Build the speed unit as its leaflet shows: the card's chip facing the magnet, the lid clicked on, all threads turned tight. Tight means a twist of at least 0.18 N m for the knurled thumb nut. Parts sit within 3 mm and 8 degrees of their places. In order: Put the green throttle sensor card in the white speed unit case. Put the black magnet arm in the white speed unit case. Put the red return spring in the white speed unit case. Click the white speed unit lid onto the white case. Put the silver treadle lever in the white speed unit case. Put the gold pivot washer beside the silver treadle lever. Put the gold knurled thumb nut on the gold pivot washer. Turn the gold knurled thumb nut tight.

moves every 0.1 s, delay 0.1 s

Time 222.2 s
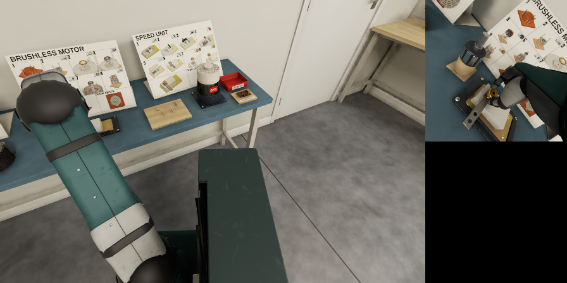C548 R362642405499600501439498579008t511531625i520563626m507545569e433555320 E408548

Rt503500500i498500500
Rt501497500i498503500
Rt501495500i499504500
Rt498497499i502503499
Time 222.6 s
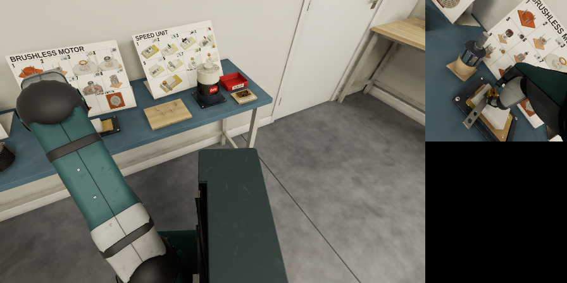C548 R362642405499600501439498579011t516529625i515566626m507545569e433555320 E408548

Rt491499500i508501500
Rt485504500i513496500
Rt485507500i514493500
Rt492509499i508492499
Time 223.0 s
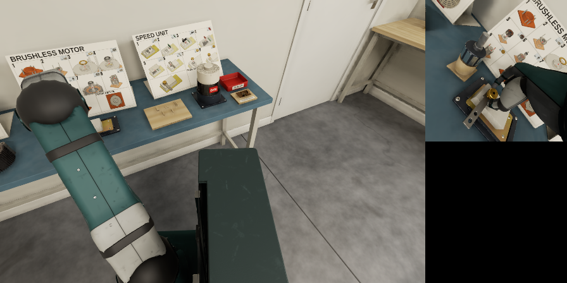C548 R362642405499600501439498579014t508527625i523567626m507545569e433555320 E408548

Rt502512499i499489498
Rt510515498i493485496
Rt513515497i492485495
Rt514510499i494489497
